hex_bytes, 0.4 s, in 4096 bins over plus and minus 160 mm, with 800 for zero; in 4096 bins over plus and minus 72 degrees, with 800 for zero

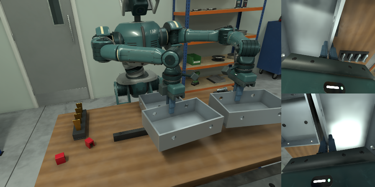R 97 361 580, -1 100 2, 34 2 -94, 6. L 392 363 656, -1 100 1, -9 -1 100, 6. Base. Camera 489, -2 44 90, 100 5 0

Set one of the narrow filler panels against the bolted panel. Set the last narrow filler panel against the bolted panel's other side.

5A86057F27FF7FF62BFFF80D9E97FA8087FA9D1FFF800800800
